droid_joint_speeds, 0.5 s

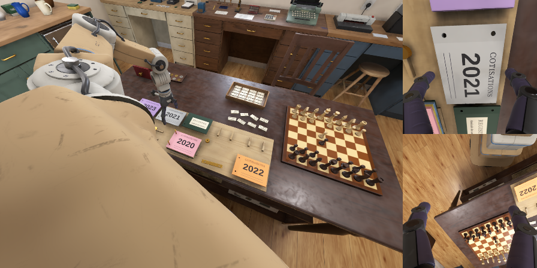R joints 131 37 -104 119 -84 33 81, 325 -247 351, 0 0 -100, 0 100 0, 126, tips 0 -74 146, 0 74 147. L joints 77 81 -112 85 -54 1 -56, 252 586 39, 0 0 -100, 87 49 0, 118, tips 0 67 146, 0 -67 146. Torso joints 537. Base. Head 52 56. Camera 62 58 634, 34 44 -83, 79 -62 0

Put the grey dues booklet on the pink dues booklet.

[0.00, 0.00, 0.00, 0.00, 0.00, 0.00, 0.00, 0.00, 0.000, 0.000, 0.000, 0.000, 0.000, 0.000, -0.04, -0.03, -0.01, -0.03, 0.05, 0.01, 0.00, 0.15, 0.000, -0.014, -0.001, 0.000, 0.010, 0.001, 0.000, 0.000, 0.000, 0.000, 0.00, 0.00]
